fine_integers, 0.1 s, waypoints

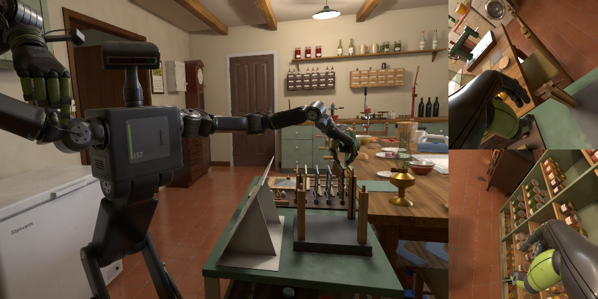R 375 -357 487, 0 0 -100, 100 0 0, 22, tips 15 21 124, 15 72 125, 6 43 74, -10 40 66, -21 39 60. L 517 589 250, -6 7 -100, -86 -51 1, 18, tips 15 -32 123, 23 -65 124, 6 -66 124, -10 -40 65, -21 -39 59. Base. Camera 990 -547 514, -69 70 -17, 72 69 -4
37539,-35736,48731,-22195,-22200,5,2159,1463,2114,12415,1517,7200,12505,604,4347,7441,-1005,4007,6591,-2135,3925,5952,51689,58860,24964,-26933,15441,1386,1823,1523,-3196,12292,2305,-6464,12444,646,-6574,12378,-1021,-4008,6533,-2119,-3940,5864,0,0,0

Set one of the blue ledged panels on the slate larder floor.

37596,-35792,48697,-22202,-22206,1,2155,1475,2098,12417,1501,7220,12507,598,4348,7452,-1010,4008,6589,-2104,3928,5967,46287,65715,23036,-26890,15389,1720,1835,1531,-3242,12366,2352,-6347,12476,644,-6415,12478,-1019,-4055,6557,-2162,-3940,5916,31,-67,0
